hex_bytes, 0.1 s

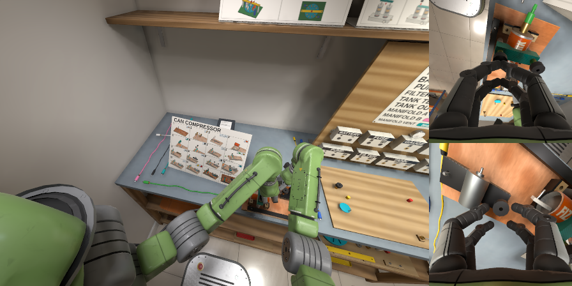R 334 676 327, 0 100 0, -96 0 -30, 37, tips 19 -26 146, 18 27 146, -18 19 146, -18 -21 146. L 222 606 255, 26 97 1, 0 -1 100, 0, tips 18 4 145, 18 -5 145, -18 -5 145, -18 5 145. Base. Camera 748, 0 74 67, 100 0 0

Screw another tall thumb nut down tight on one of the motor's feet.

80382F7FB800801564BEA800800800800800800800800800800800800800800800800800800FFF800800800800800800800800800800800800800800800
